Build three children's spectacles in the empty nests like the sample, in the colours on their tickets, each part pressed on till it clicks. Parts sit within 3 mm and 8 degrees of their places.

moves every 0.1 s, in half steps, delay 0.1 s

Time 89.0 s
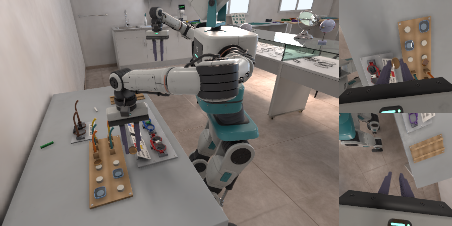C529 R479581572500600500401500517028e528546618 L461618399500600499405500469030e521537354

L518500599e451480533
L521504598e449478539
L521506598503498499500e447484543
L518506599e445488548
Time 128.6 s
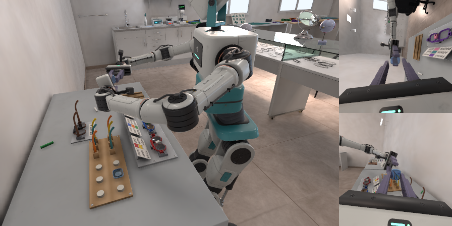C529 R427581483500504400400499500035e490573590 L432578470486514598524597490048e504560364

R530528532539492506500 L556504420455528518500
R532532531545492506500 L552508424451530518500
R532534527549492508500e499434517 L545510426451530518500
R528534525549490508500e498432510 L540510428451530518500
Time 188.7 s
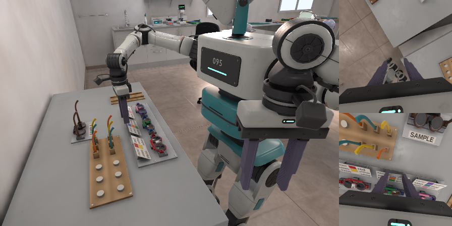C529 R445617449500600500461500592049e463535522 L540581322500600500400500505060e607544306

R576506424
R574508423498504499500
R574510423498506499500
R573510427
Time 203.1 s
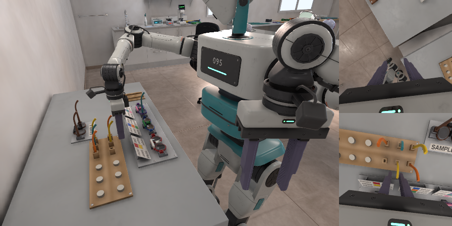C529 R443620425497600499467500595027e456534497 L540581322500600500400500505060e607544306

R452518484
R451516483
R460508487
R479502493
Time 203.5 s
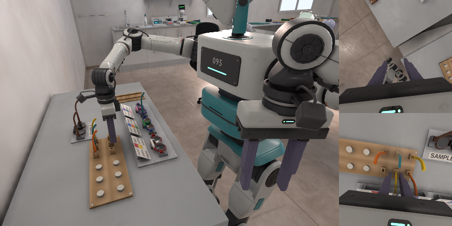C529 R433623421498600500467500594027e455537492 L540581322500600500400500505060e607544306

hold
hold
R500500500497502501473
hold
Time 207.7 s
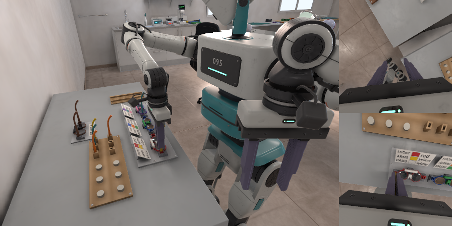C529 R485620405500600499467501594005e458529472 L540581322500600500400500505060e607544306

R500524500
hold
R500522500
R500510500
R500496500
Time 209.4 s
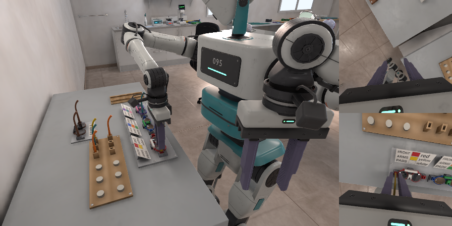C529 R485620405500600499467501594018e458529472 L540581322500600500400500505060e607544306

R476484494
R458492491
R432496491
R410496492501500503509
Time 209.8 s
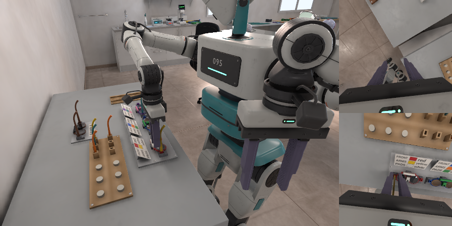C529 R479617403500600499467501594018e458529473 L540581322500600500400500505060e607544306

R400498501
R398500509499500502500
R400508516498500504500
R402514521
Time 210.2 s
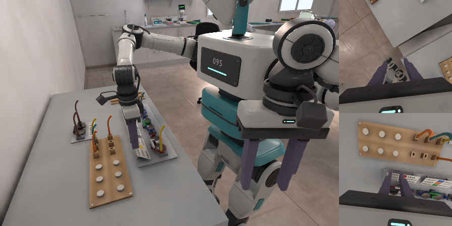C529 R458616403500600500467500594027e456532477 L540581322500600500400500505060e607544306

R413516519498500504500
R424516515e498508506
R440512509e499506497
R455508504
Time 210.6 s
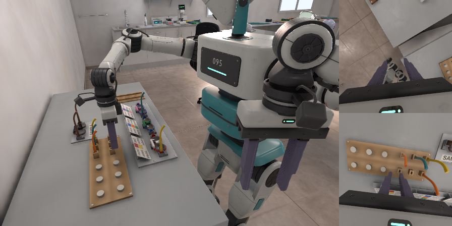C529 R438619408498600499467500594027e455535480 L540581322500600500400500505060e607544306

R477506503
R493500501
hold
hold
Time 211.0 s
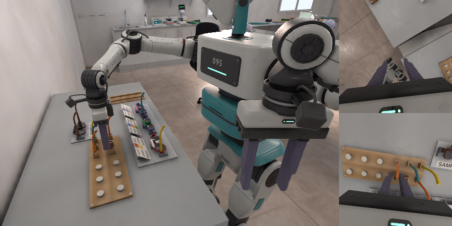C529 R432620408498600499467500594027e455537479 L540581322500600500400500505060e607544306

R475510492
R452520484
R451518481
R461508485
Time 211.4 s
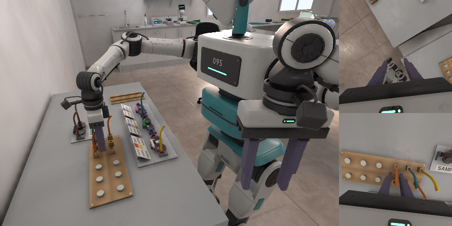C529 R427622407498600499467500594027e455539476 L540581322500600500400500505060e607544306

R480502491
hold
R500500500
R499500502499500502473
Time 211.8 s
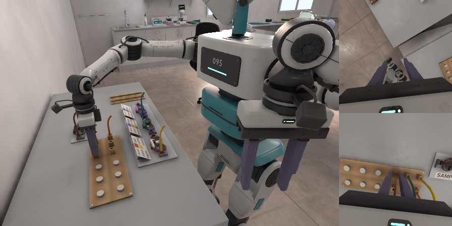C529 R422623405498600499467500594027e456542472 L540581322500600500400500505060e607544306

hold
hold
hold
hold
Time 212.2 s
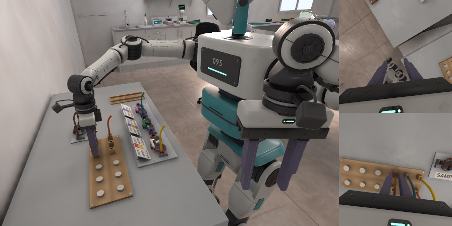C529 R421623405497600499467500594012e456542472 L540581322500600500400500505060e607544306

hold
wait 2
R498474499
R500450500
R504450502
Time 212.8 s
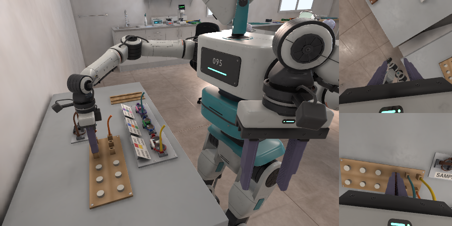C529 R421621405497600498467501594005e456541472 L540581322500600500400500505060e607544306

R508466506
R520480515
R535488526
R554490541501500498500
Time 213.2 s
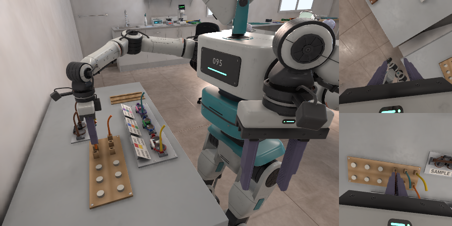C529 R424613406497600498467500594005e456536476 L540581322500600500400500505060e607544306

R570492554
R579492560
R581492561502500496500
R581494561e510482563
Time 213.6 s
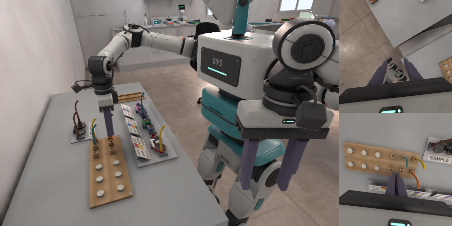C529 R438611417496600498467501594005e456531491 L540581322500600500400500505060e607544306

R581500561502500494500e512486559
R581506561e512494558
R579510560e513498556
R570512554503500497500
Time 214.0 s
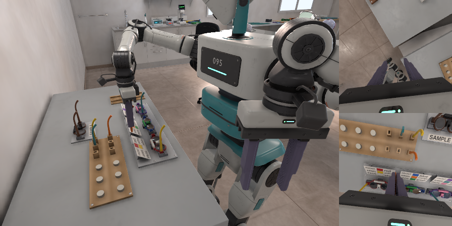C529 R456611430498600498467501594005e458529505 L540581322500600500400500505060e607544306

R559512545
R546514535
R535514526
R520508515
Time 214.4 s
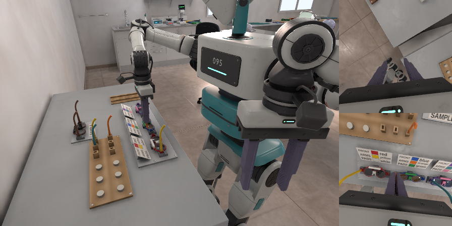C529 R469614441499600500467500594005e461530514 L540581322500600500400500505060e607544306

hold
hold
hold
R500510500
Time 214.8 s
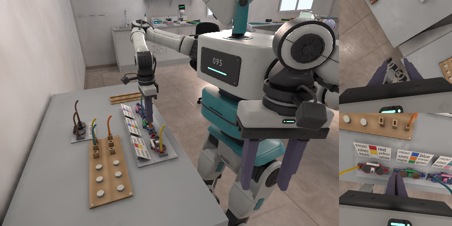C529 R472615442500600500467500594005e461530515 L540581322500600500400500505060e607544306

R500518500
R498520499
R498516499
R500514500
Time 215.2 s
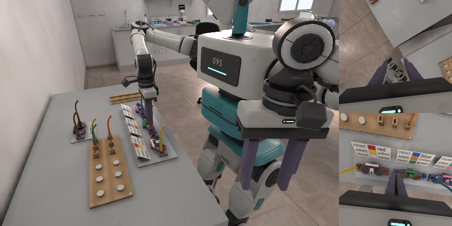C529 R471618442500600500467500594005e460532514 L540581322500600500400500505060e607544306

R500510500
hold
hold
R500514500
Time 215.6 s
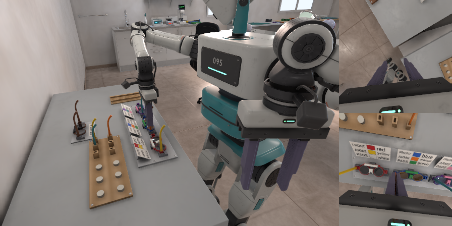C529 R471619442499600500467500594005e460532514 L540581322500600500400500505060e607544306

R500520500
R500524500
R498530499
hold
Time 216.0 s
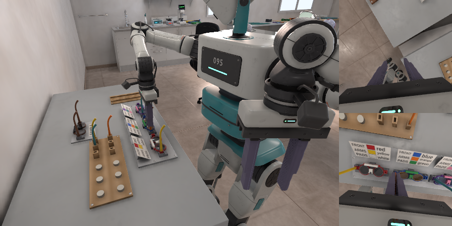C529 R472619442499600500467499594005e460532514 L541581322500600500400500505060e607544306

R500528500
R500512500
R500498500e504494506
R500494500
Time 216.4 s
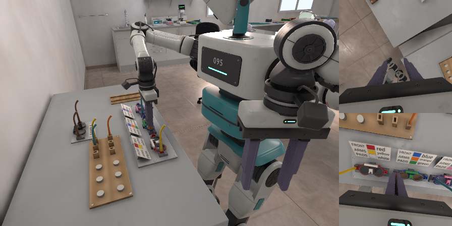C529 R472619442499600501467499594005e460532513 L540581322500600500400500505060e607544306

hold
hold
hold
R498496499
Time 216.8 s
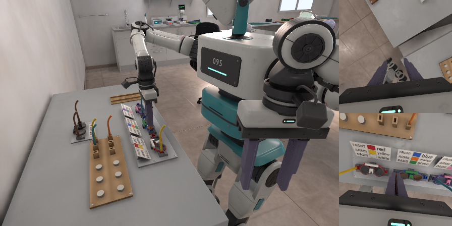C529 R472619442500600500467500594005e460532514 L540581322500600500400500505060e607544306

R498492499
R498498499
R500508500
R502512501
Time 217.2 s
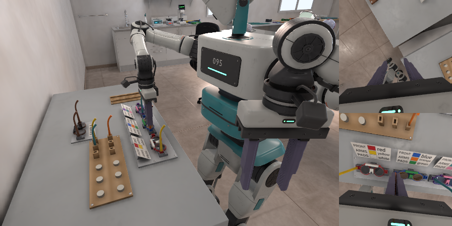C529 R472618442500600500467500594005e460531514 L540581322500600500400500505060e607544306

R500512500
R500514500
R500522500
R499530502
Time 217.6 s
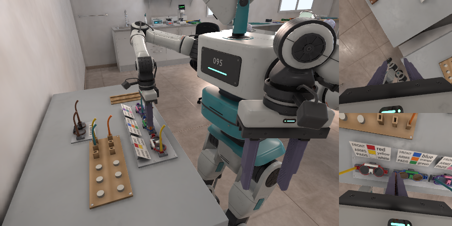C529 R472619442499600500467499594005e460532514 L540581322500600500400500505060e607544306

R499536502
R499538502
R499534502
R499516502
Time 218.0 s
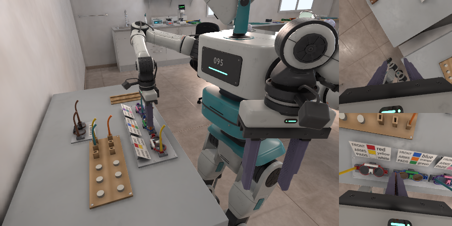C529 R472619442499600501467499594005e460532513 L541581322500600500400500505060e607544306

R499498502
R499494502
hold
hold
